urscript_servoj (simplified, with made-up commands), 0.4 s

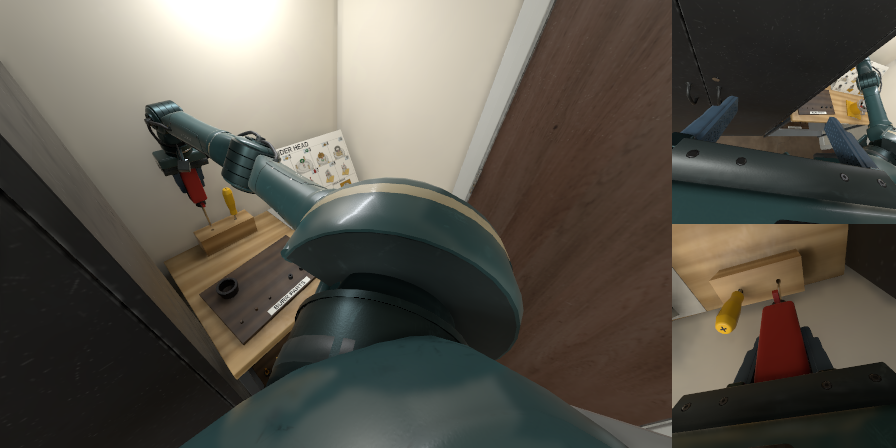R joints 86 36 -55 23 -125 83 -169, 646 -522 242, 25 -13 -96, 45 89 0, 42. L joints 115 65 -41 121 -59 91 44, 295 182 587, 54 -59 -60, -60 -77 21, 110. Torso joints 488. Base. Head -73 39. Camera 55 -82 577, 23 -74 -63, -95 -30 0
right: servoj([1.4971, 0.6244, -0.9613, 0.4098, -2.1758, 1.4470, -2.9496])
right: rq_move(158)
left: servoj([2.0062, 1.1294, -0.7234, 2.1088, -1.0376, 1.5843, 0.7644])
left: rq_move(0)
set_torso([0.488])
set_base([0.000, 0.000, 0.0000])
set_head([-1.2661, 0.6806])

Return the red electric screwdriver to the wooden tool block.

right: servoj([1.4716, 0.6297, -0.9604, 0.4254, -2.1698, 1.4304, -2.9406])
right: rq_move(181)
left: servoj([2.0059, 1.1313, -0.7225, 2.1096, -1.0364, 1.5841, 0.7637])
